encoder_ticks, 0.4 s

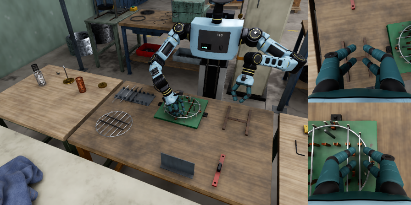R joints 49 26 -43 75 75 -83 33, 558 -88 52, 3 54 -84, 100 -4 1, 15, tips 19 -16 131, 19 16 131, -19 16 131, -19 -16 131. L joints 48 62 -43 128 -121 84 -48, 491 214 165, 51 -12 -85, -22 -98 0, 14, tips 19 15 131, 19 -15 131, -19 -15 131, -19 15 131. Torso joints 710. Base. Camera 1482 167 871, -72 -32 -61, -37 93 -6
2609,2343,1556,2905,2905,1105,2423,15,19,-16,131,19,16,131,-19,16,131,-19,-16,131,2598,2752,1553,3506,666,3005,1503,14,19,15,131,19,-15,131,-19,-15,131,-19,15,131,710,0,0,2048

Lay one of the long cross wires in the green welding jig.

2608,2400,1595,3023,2900,1079,2571,15,19,-16,131,19,16,131,-19,16,131,-19,-16,131,2598,2752,1553,3507,666,3005,1503,14,19,16,131,19,-15,131,-19,-15,131,-19,15,131,710,0,0,2048
